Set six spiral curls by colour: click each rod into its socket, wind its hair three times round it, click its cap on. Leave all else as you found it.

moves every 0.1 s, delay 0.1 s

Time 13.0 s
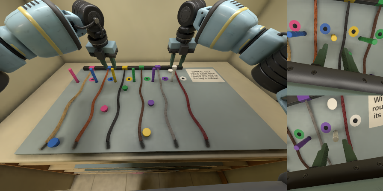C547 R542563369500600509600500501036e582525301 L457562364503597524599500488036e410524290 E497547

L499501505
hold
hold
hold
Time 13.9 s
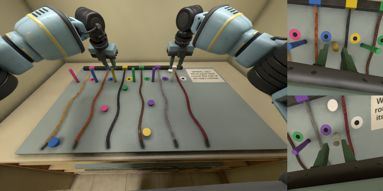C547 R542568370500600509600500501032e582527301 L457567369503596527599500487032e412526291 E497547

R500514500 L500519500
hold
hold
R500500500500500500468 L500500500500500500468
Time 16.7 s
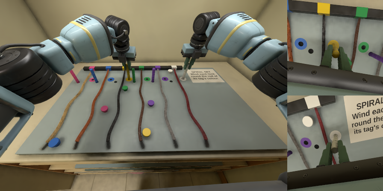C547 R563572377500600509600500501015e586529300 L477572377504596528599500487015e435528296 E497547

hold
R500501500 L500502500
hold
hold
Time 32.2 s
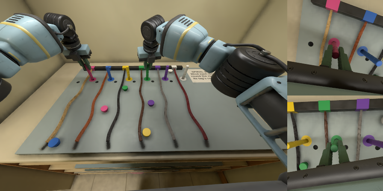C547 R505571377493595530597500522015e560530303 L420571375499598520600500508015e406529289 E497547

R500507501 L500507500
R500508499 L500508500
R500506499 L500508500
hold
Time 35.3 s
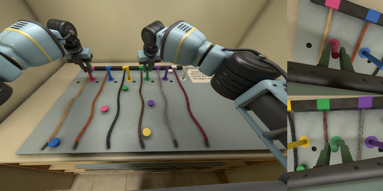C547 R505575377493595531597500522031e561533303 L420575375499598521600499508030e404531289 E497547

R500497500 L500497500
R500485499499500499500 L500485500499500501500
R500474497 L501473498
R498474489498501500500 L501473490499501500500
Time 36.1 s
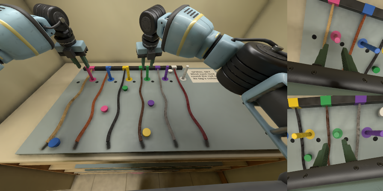C547 R504565368494596528598500520034e564528303 L419564367498598518600501506034e397527285 E497547

R495510450494505499500 L497511450496503500500
R494511449494505499500 L497511449496503499500
R494511450494505500500 L497511449496503499500
R494511450494505500500e510506499 L498511449495503500500
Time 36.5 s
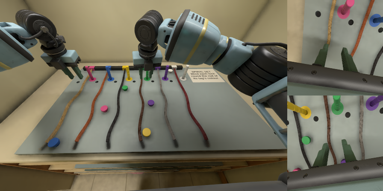C547 R502568348497598521599501513034e571529303 L418568346499599514600501502034e381530273 E497547

R494511449493504500500e507503499 L498511449495503500500
R494511450493504500500 L497511450496503499500
R494511450493505499500 L497511449496503499500
R494511450494505499500 L498511450496503500500
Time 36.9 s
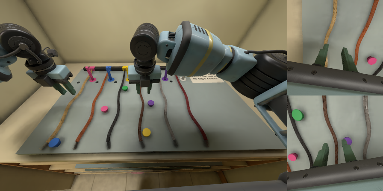C547 R499574324498599512600501505034e574533303 L417573322500600509600501497034e367534257 E497547

R494511449494505500500 L498511450495503500500
R494510450494505500500e496506501 L497510450496503500500
R494509452494505500500 L497510451496503500500e485501468
R495508458495504499500 L498509457496502499500
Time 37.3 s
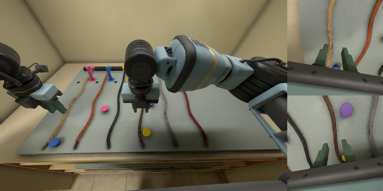C547 R497578302499600504600501497034e572536303 L416577301499600504600501492034e360535243 E497547

R497506468496503499500 L499506468497502499500
R499504484 L499503483
R500502495
R500500500
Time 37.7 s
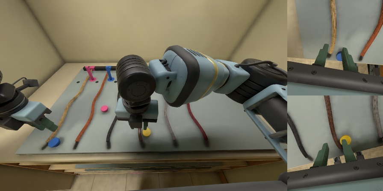C547 R496580291500600500600500494034e570537303 L415579290500600501599500490034e358535237 E497547

hold
hold
R499501502500500500496 L500502500500500500496
R499508509500499501500 L497510501500499500500
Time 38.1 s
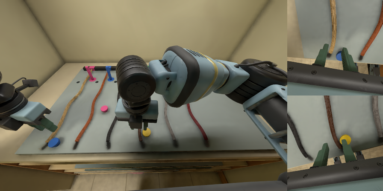C547 R496580291500600500600500494034e570537303 L415579290500600500599500490034e358535237 E497547

R499515515500498501500 L494519501500497500500
R499520513500498500500 L495521501
R499521507 L498519500
R500515503 L500513500
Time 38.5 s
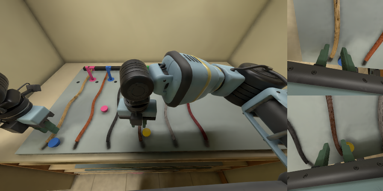C547 R495585296500600500600500496030e571541303 L413586290500600500600500492030e358537236 E497547

R501509501 L500507500
R500504500
L500501500
R499500500500500500470 L500500500500500500470
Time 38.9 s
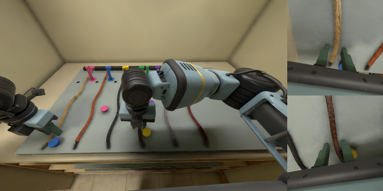C547 R495590297500600500600500496030e571543303 L413590290500600500600500492030e358538236 E497547

hold
R500500500
hold
hold
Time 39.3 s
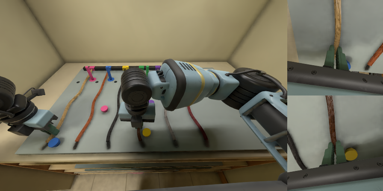C547 R495590297500600500600500496006e571543303 L413590290500600500600500492006e358538236 E497547

hold
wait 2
R500492501 L500491502
R500483504501499500500 L500481506501500500500
R499471513504497500500 L500470515505498501500
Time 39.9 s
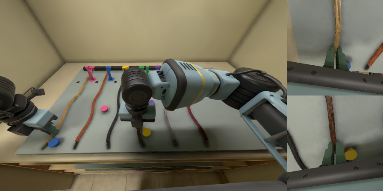C547 R495587297500600500600500496006e571541303 L413587291500600501600500492006e358537236 E497547

R499465523508495501500e500474500 L499464524510496501500
R500465533511494501500e503472499 L499466533514496500500
R501471540511493501500 L500474539516496500500
R502479547512493501500 L500482547514496501500e507492519
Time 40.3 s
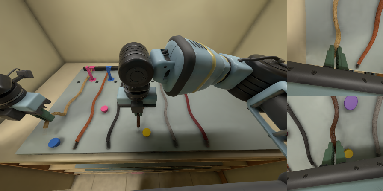C547 R495575306498599510600501503006e572533303 L413575300499599513600501497006e359535239 E497547

R504485551513493501500 L501486554511496500500
R509490551512492501500 L503490556508496500500
R513492550512492501500 L506493555507495500500
R520497547512493501500e522498496 L513497553506495500500
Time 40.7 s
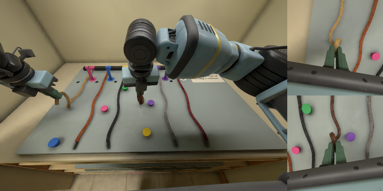C547 R498567329494596528599501515006e576529302 L414567324497595530600501504006e365532253 E497547

R525501544511494501500 L519499551505496499500
R528503543507496501500 L524503548
R528505543503498501500 L526505548
R525505544 L525507549e536497537
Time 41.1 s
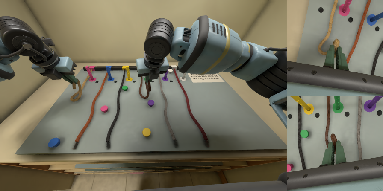C547 R507567346491591539597500523006e584530301 L421567343497594535600500509006e374532266 E497547

R521506546 L523508550501500500500
R515507547e489502503 L518507551
R510505548e480499505 L512507551
R503503545e474499505 L503506547
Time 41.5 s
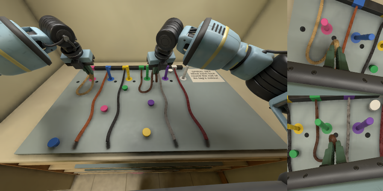C547 R516570366490591540597501523006e584533301 L430569364497594535600500509006e390531281 E497547

R496503540 L497505542
R488500534 L490502536
R480499527 L480501528501500501500
R473499521 L471501522
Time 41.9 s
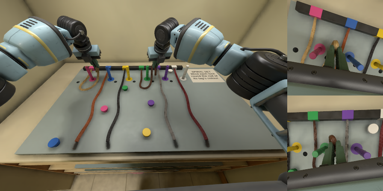C547 R515571385490591539597501523006e564532303 L429571384497594535600500509006e411531291 E497547

R464500510501500499500 L463501509
R459500499 L459501496
R463500487 L464502483
R472500478 L476503474
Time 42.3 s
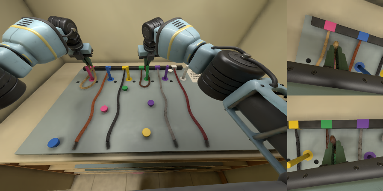C547 R500571388491591540597500523006e547531302 L413571386496593536600500509006e405531289 E497547

R484503472500500501500e523501504 L488504467
R493504466e533501505 L497505462
R499505461e538502503 L501506458
R501508455e536504502 L503509452
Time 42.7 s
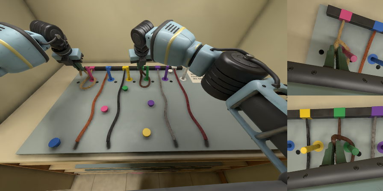C547 R494573375490591541597500523006e559533303 L409573372496593536600501509006e385533277 E497547

R502508451e534504500 L504509448
R503510448e530505499 L504511445
R504509448e526504498 L504510445
R504509448e520505498 L505508445
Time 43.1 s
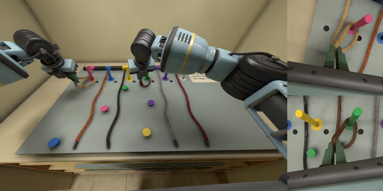C547 R495576357490591541597500523006e570534303 L410576353496593537600501509006e373535266 E497547

R504508448e516504498 L505506446
R505506447e514503498 L505505445
R505505448e511500498 L505504446499500499500
R504504455 L504503452
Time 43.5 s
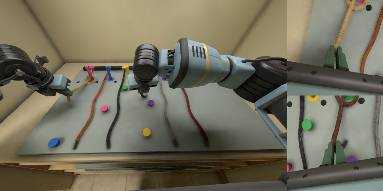C547 R497579332490591541597500523006e579535302 L412579326496593537600501509006e362536246 E497547

R504503464499500500500 L503502461
R502502479 L502502478
R500501492 L501501493
hold
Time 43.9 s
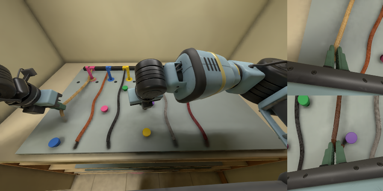C547 R498580320490591541597500523006e580536302 L413580313497593536600500509006e359537240 E497547

R500500500
L500500500
hold
R503495509 L503496510
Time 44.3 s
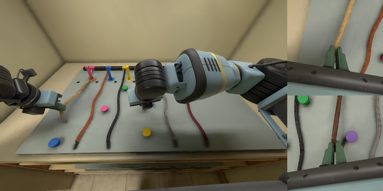C547 R498580320490591540597500523006e580536302 L413580313497593536600500509006e359537239 E497547

R508489522 L508489525
R513485534499500500500 L513485538
R517484541e511492497 L517484545
R521486544e513491496 L521486548
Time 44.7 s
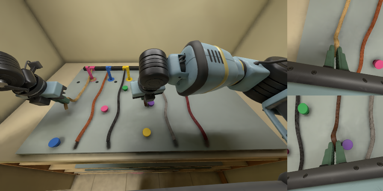C547 R502576330490591539597500523006e584534301 L417576324497593535600500509006e365535253 E497547

R525489543 L524489547
R525492544 L524493548
R523496546 L522495550
R517497547 L517496552
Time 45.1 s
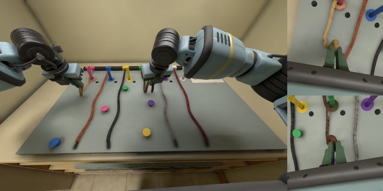C547 R511572347490591539597500523006e588533300 L426572342497594535600500509006e375534267 E497547

R512498548 L512498553
R507499549e479497506 L507499553
R504500550 L504500553
R498500545 L499501549
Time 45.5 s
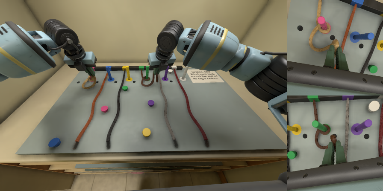C547 R517571367490592539597501523006e584533301 L432571365497594535600500509006e391533282 E497547

R493502538 L494502543
R488502532501501499500 L488501536
R480501524 L480500527501500501500
R472500518 L471500520
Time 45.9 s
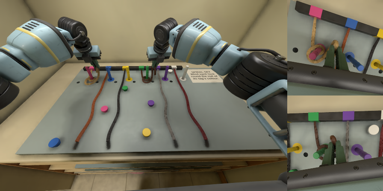C547 R515572384490592539597501523006e568533303 L430572383498594535600499509006e408532291 E497547

R467499509 L465500511
R461499497 L460501497
R463500486 L463501484
R472501477 L474503473
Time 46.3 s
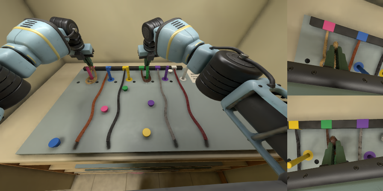C547 R502572388491592539597500523006e547532302 L416572387497593535600500509006e411532291 E497547

R484503471e526501504 L487503468
R494505466e535499505 L496505463
R499505462e537502504 L500506459e460503471
R502507458499499501500e535505503 L502507455
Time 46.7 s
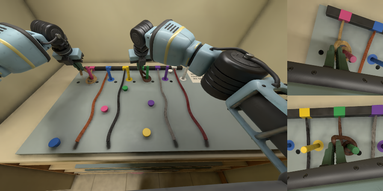C547 R494573377491591540597500523006e555532303 L409573374496593536600501509006e390534281 E497547

R504508453e534504501 L504507451
R506511450e533505499 L506510447
R507510450e528504498 L507508446
R509510452e526503497 L509508447
